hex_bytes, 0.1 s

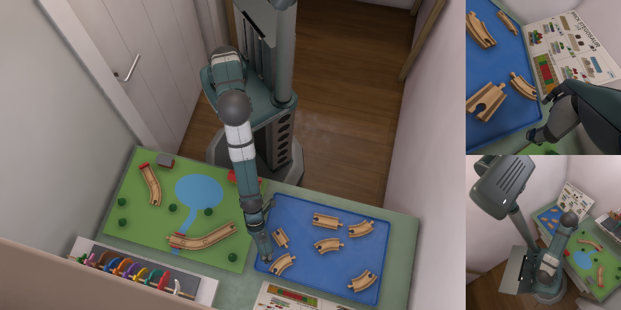R -34 1467 244, -16 98 -14, 38 -7 -92, 40, tips 15 9 124, 15 84 125, 6 43 74. Base. Camera 2308, -9 92 39, 100 9 0

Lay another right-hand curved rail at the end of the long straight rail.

8BF8AB7F98488AB890956800800800800800800800800800800800800
